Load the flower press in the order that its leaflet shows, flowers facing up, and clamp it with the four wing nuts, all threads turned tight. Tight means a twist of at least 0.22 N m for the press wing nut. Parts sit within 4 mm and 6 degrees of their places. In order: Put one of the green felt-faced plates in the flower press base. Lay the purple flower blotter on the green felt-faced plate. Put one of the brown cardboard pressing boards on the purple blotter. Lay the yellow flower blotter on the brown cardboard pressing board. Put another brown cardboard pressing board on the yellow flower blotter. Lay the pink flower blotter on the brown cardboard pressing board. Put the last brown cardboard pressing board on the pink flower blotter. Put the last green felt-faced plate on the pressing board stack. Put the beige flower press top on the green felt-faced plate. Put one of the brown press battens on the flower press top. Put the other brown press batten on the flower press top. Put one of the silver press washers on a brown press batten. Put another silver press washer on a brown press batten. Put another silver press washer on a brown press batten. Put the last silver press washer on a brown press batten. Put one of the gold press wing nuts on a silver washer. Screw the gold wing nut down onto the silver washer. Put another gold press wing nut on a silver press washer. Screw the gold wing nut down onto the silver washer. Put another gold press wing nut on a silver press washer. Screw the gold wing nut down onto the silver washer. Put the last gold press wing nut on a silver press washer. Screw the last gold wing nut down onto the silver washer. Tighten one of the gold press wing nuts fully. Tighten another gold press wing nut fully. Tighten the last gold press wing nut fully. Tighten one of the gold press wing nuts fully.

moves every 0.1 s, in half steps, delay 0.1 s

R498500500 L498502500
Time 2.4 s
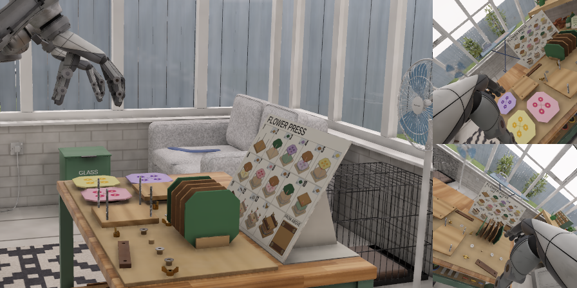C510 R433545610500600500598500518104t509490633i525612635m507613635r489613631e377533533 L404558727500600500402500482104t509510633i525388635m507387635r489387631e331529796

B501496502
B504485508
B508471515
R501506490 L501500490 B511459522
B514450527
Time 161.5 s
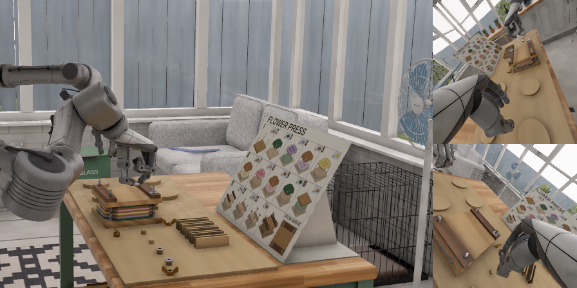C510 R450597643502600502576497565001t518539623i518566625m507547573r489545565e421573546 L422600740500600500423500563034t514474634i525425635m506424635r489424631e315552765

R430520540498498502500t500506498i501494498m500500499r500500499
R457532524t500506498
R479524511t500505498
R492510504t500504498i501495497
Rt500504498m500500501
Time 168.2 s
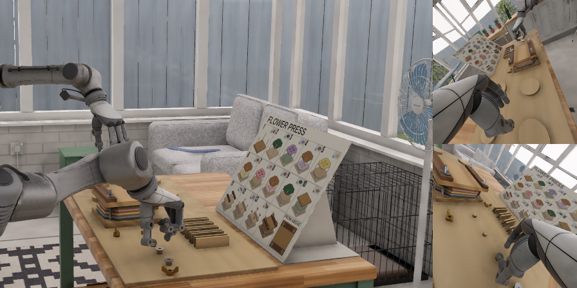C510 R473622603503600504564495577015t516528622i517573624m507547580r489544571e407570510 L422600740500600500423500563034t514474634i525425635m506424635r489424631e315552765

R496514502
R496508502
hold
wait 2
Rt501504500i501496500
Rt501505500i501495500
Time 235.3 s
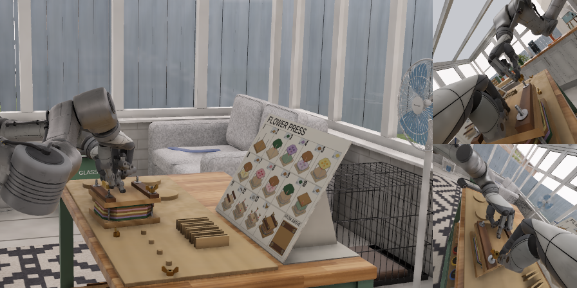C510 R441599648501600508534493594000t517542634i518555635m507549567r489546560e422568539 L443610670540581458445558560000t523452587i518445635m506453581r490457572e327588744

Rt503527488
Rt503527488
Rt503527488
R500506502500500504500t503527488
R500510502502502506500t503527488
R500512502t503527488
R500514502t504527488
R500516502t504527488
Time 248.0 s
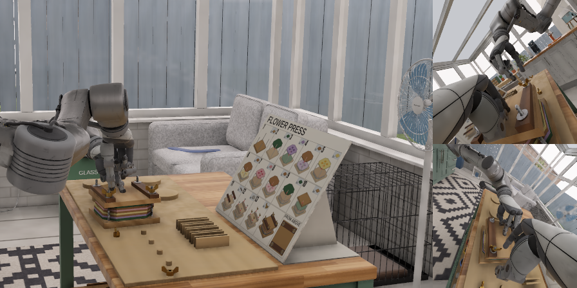C510 R442598642500600500509500600026t514521634i516579635m507547580r489544571e425559537 L443610670540581458445558560000t523452587i518445635m506453581r490457572e327588744

R502504496500514500500t501505500i500495500
R503504488500528500500t501508500
R503504484500536500500t501506500i500495500
R503504486498538500500i500495500 L498518504
R503504488498538500500t501503500i500495500 L498504506
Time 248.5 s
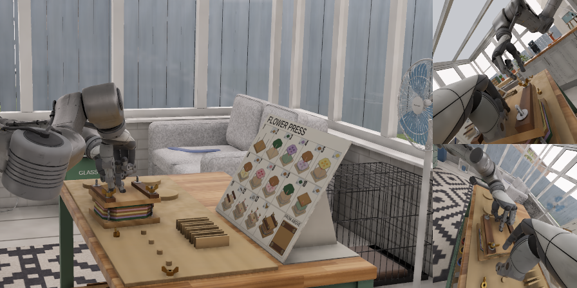C510 R443598639500600500530500595016t515528634i516574635m507547580r489544571e422562534 L443609670540581458445558560000t523452587i518445635m506453581r490457572e327588744

R503502488500536498500 L496488508498500500500
R503502486500536498500t500505499i500494499 L491484522492500494500
R501502484500536500500t500499500i500499500 L482488539485502487500i500499500
R501504486498536500500t499500500i500498500 L478498549479502479500i500499500
R501504486498536498500t500507499i501493498m500500498r500500499 L479508551475502477500i500499500
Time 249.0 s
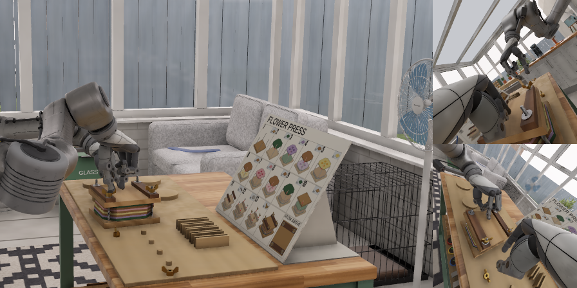C510 R445598635499600500561500579010t515531634i517568635m507547580r489544571e420567533 L441606675545575452449566555000t522453587i519450634m506453581r490457572e320589746

R503508486498538500500t500500501i500501500m500500501r500500501 L482518541479502481500i500499500
R503510484500538500500t500499501 L487526529485502487500i500499500
R503512484500536500500 L495526516492502494500
R503514486498536500500t500499500 L498524506i500499500e521504489
R503522486498536498500 L498524504e522496495
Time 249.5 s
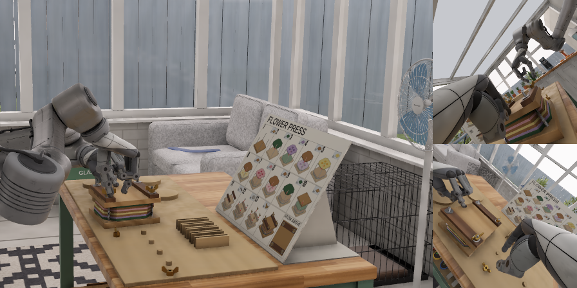C510 R446600630500600501584500554010t515532635i517569635m507547581r489544572e419572535 L438609682553561442459579545000t522453587i519451634m506453581r490457572e314601738

R503534488498534498500 L498528504e522500493
R504552492498522500500e476524469 L500526502i499499500e522500493
R502568498498510500500e474524463 Le522498497
R502566502
R500552502 Li500503499
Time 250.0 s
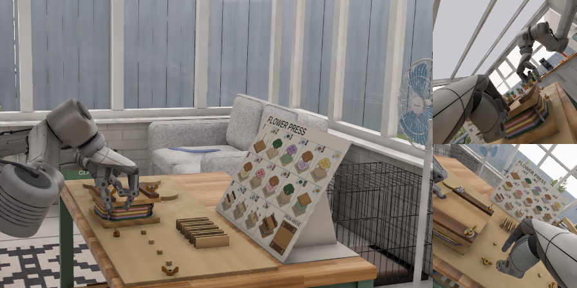C510 R447612627500600500594500535010t515532634i517569635m507547581r489544572e415580536 L437610682554561442459579545000t523452587i518445635m506453581r490457572e314601737

R498530502 Li500504499
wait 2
Li501507498
hold
Li501508497
R500510502 Li501509497
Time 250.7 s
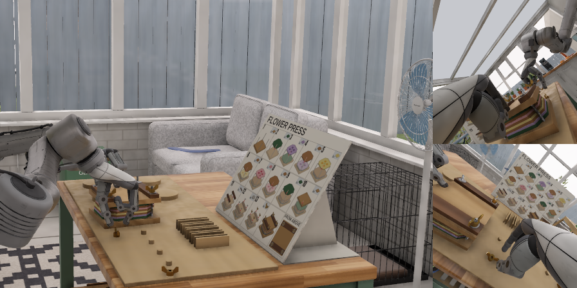C510 R447616627500600500594500535010t515532634i517569635m507547581r489544572e413582535 L437610682554561442459579545000t523452587i518443636m506453581r490457572e314601737

R500522502
R500528504 Li501508497
R500526504 Li501509497
R500522502 Li502510497
R500518502 Li502511496
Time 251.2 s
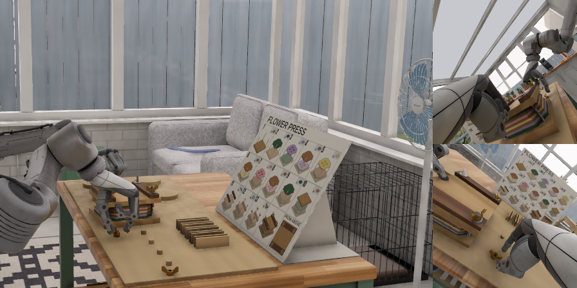C510 R447622627500600500594500535010t515532634i517569635m507547581r489544572e412584535 L437610682554561442459579545000t523452587i518443636m506453581r490457572e314601737

R498514502500502502500
Li502513496
R500504502500500500500 Li502515495
hold
hold
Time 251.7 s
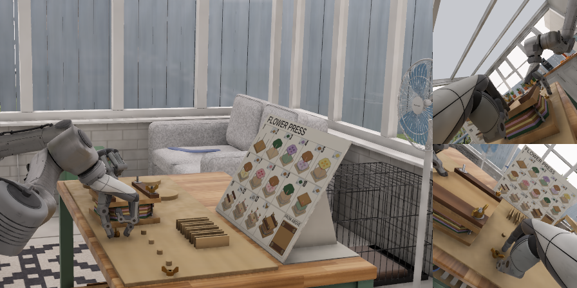C510 R447623627500600500594500534010t515532634i517569635m507547581r489544572e411585535 L437610682554561441459580545000t523452587i518446635m506453581r490457572e314601737

R498502504t501504500i500497500 L502522500
Rt501506500i500496500 Li503514495
Ri500496500
R500502502t501505500i500495500
Rt501504500 Li500515494
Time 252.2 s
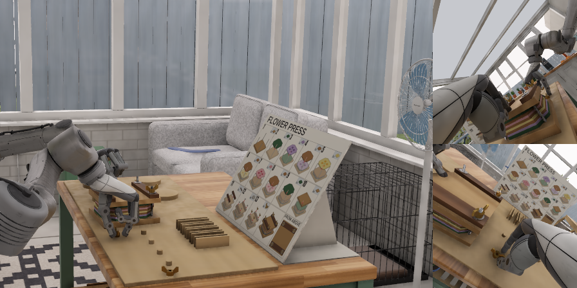C510 R447623627500600500594500534002t516538634i517564635m507547581r489544572e411585535 L438610682554561442459580545000t523452587i522446635m506453581r490457572e315601737

Rt501504500i501495500
Rt501504500i501495500 Li497515493
Rt501504500i501495500
Rt501504500i501495500 Li493514494
Rt501506498i501494498m500500499r500500499
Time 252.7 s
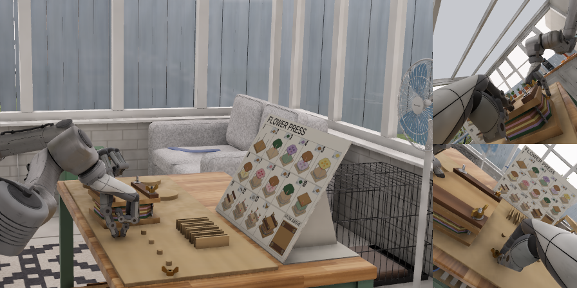C510 R447623627500600500594500534000t517542635i518559636m507547581r489544572e411585535 L438610682554561441459580545000t523452587i526447635m506453581r490457572e315601737

Rt502516493i503484492m500500497r500500497 Li496516493
Rt503525488i505475487m500500496
Rt503527487i505473486r500500497
Rt503525489m500500497r500500497
Rt502525489i505474487m500500497r500500497
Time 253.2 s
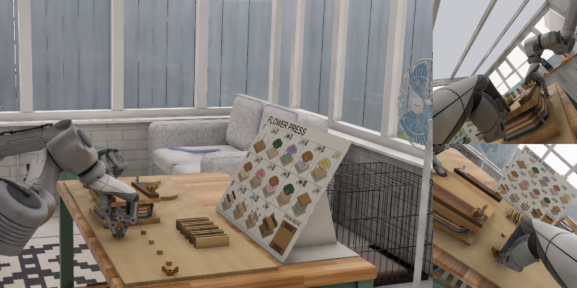C510 R447623627500600500594500534000t518544634i518557635m507547576r489544567e411585535 L437610682554561441459580545000t523452587i518447635m506453581r490457572e314601737

Rt502525489m500500497r500500497
Rt502525488m500500497r500501497
Rt503525489m500500497r500501497
Rt503525489m500500497r500501497 Li504516493
R500502504t503525489m500500497r500501497
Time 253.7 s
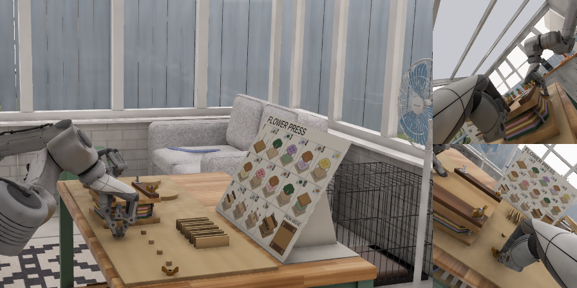C510 R447623627500600500594500534000t518544634i518557635m507547571r489545563e411585535 L437610682554561441459580545000t523452587i518447635m506453581r490457572e315601737

Rt503525489m500500497 Li504517493
Rt503525489m500501497r500501499
Rt503525489
Rt503525489
Rt503525489
R498500504t503525489
R498492504t503525489 Li504517492
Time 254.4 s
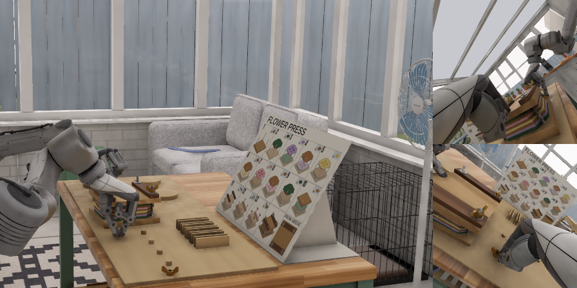C510 R447623627500600500594500534000t518544634i518557635m507548568r489546561e411585536 L437610682554561441459580545000t523452587i518448635m506453581r490457572e315601737

R500478504t503525489
R500464502t503525489
R500448504t503525489e510464465 Li505519491
R500432504t503525489e516456469
R501426514500496500500t503525489e519456477
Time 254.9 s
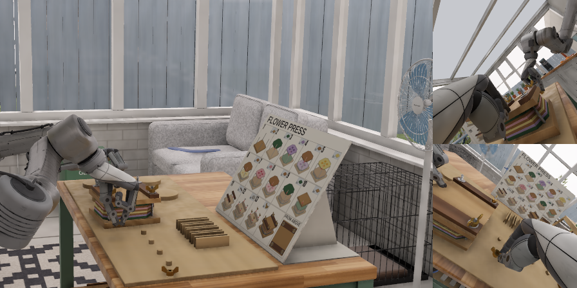C510 R447613627500600500594500534000t518544634i518557635m507548568r489546561e415579536 L438610682554561441459580545000t523452587i518447635m506453581r490457572e315601737

R504432540500486500500t503525489
R507448568500476498500t503525489
R508468588500468498500t503525489
R511484594502464496500t502525489 Li505519491
R511496596504464496500t502525489
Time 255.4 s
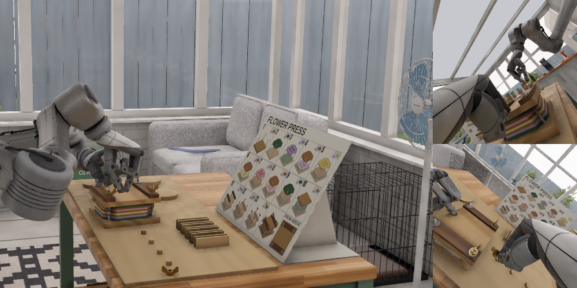C510 R449598642502600500585498552000t518544634i518557635m507548568r489546561e423571549 L438610682554561441459580545000t523452587i518447635m506453581r490457572e315602737

R511502596506464498500t502525489
R513504597506464498500t502525489e507486520 Li505520491
R513504597506464496500t502525489
R511504598506462496500t502525489
R511506592506464498500t502525489 Li505519492
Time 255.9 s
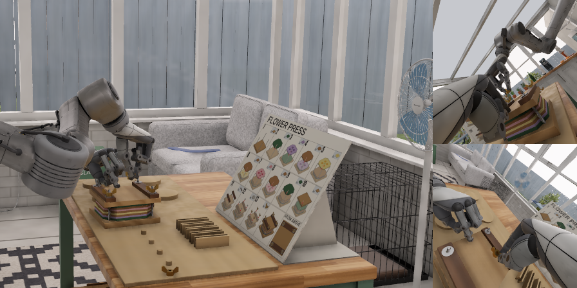C510 R452598668504600504563495578000t518544634i518557635m507548568r489546561e425566566 L438610682554561441459579545000t523452587i518447635m506453581r490457572e314601737

R510512582506470498500t502525489
R509514564506476498500t502525489 Li505519491
R506510532t502525489 Li504518492
R502506510t502525489 Li505518492
Rt502525489
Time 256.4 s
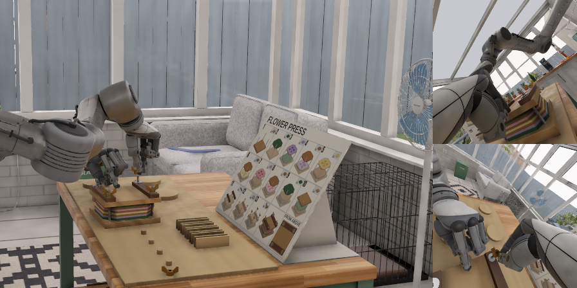C510 R454599683504600507545492589000t518544634i518557635m507548568r489546561e425564576 L438610682554561441459579545000t523452587i518448635m506453581r490457572e315601737

Rt502525489
Rt502525489 Li505519491
Rt502525489
Rt502525489
R500506502t502525489
Rt502525489
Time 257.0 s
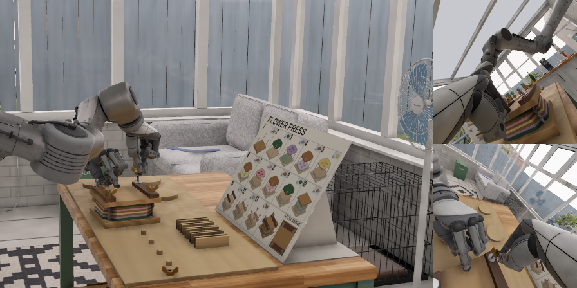C510 R454599683504600508545491589000t518544634i518557635m507548568r489546561e425565575 L438610682554561441459579545000t523452587i518448635m506453581r490457572e315601737

Rt502525489 Li505520491
Rt502525489
R498502504t502525489
Rt502525489
R500506504502500498500t502525489
R500510504t502525489
R500514502502498500500t502525489 Li505519492
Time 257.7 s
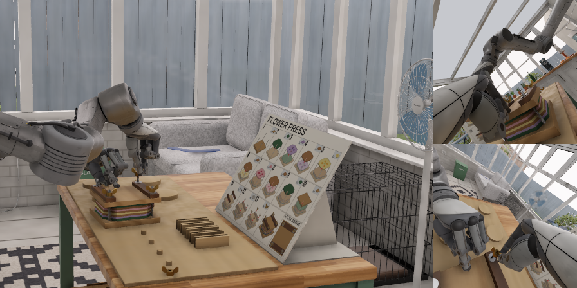C510 R454600683505599509545490589000t518544634i518557635m507548568r489546561e425565575 L438610682554561441459579545000t523452587i519449634m506453581r490457572e315601737

R500516504t502525489
R500518502500500500500t502525489 Li504518492
R498520502t502525489 Li505519491
R498518504t502524489
Rt502524489 Li505517492
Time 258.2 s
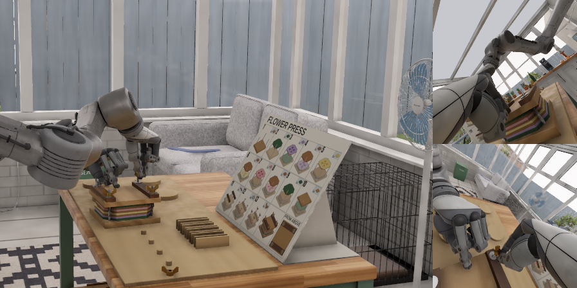C510 R455602683505599510545489589000t518544634i518557635m507548568r489546561e424567575 L438610682554561441459579545000t523452587i519449634m506453581r490457572e315601737

Rt502525489
Rt502525489
Rt502525489 Li505518492
R496508504t502525489
R496500504t502525489
R496496504t502525489
